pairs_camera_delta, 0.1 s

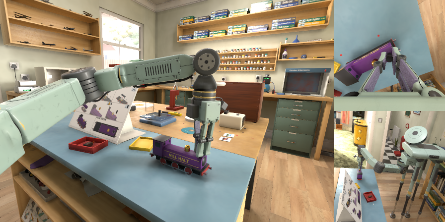R 100 112 495, -2 98 20, 45 19 -87, 14. Base. Camera 294, 2 -98 -20

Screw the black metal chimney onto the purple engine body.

position x=+0 y=+0 z=+0 rotation rx=-0.7 ry=+30.6 rz=+6.3 grip=-4 | base forward=+0 left=+0 turn_left=+0.0
